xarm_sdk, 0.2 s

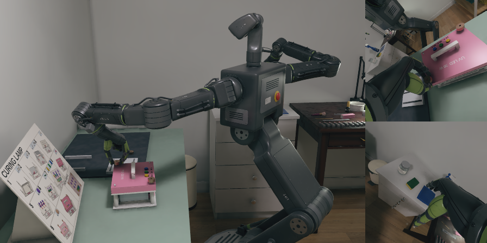R 221 -565 258, 2 -1 -100, 74 -67 2, 96, tips 15 -12 123, 21 106 124, 4 106 125, -13 107 122, -28 104 102. L 295 545 107, 0 0 -100, 60 80 0, 18, tips 14 -29 125, 24 -61 125, 5 -62 125, -10 -43 56, -22 -42 51. Base. Camera -670 1340 661, 60 -74 -31, -78 -62 -2
right.set_servo_cartesian([220.6, -564.6, 258.5, 178.8, -0.3, 48.1])
right.set_gripper_position(850)
right.move_thumb(15.0, -12.1, 123.1)
right.move_index(21.1, 105.7, 124.2)
right.move_middle(4.0, 106.3, 125.3)
right.move_ring(-12.5, 106.7, 121.6)
right.move_little(-28.2, 104.4, 102.2)
left.set_servo_cartesian([295.3, 544.7, 107.5, 179.8, 0.2, 143.5])
left.set_gripper_position(159)
left.move_thumb(13.7, -28.8, 124.9)
left.move_index(23.7, -61.4, 124.9)
left.move_middle(5.0, -62.0, 124.9)
left.move_ring(-10.3, -42.8, 56.1)
left.move_little(-22.0, -41.8, 50.8)
base.move(0.0, 0.0, 0.0)

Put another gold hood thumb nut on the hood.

right.set_servo_cartesian([219.6, -564.6, 258.7, 178.8, -0.3, 48.1])
right.move_thumb(14.9, -12.0, 123.1)
right.move_index(21.1, 105.6, 124.3)
right.move_ring(-12.6, 106.7, 121.6)
left.set_servo_cartesian([294.0, 545.2, 107.5, 179.9, 0.0, 143.5])
left.set_gripper_position(228)
left.move_thumb(13.7, -24.8, 124.9)
left.move_index(23.7, -67.4, 125.9)
left.move_middle(5.0, -67.0, 124.9)
left.move_ring(-10.7, -42.3, 55.8)
left.move_little(-21.5, -41.6, 51.0)
